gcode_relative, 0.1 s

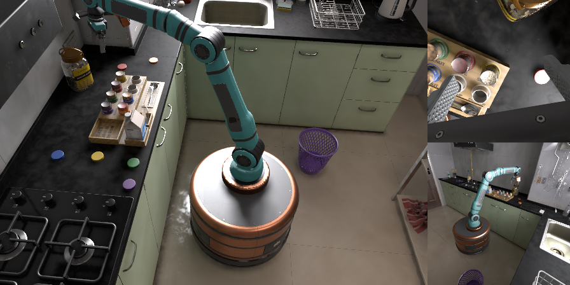R 241 770 1060, -10 11 -99, 75 66 0, 110. Base. Camera -1121 21 1953, 68 9 -73, 15 -99 2

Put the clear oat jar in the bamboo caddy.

G91 G1 X-1.0 Y23.0 Z5.4 A0.9 B0.8 C0.0 S110.0
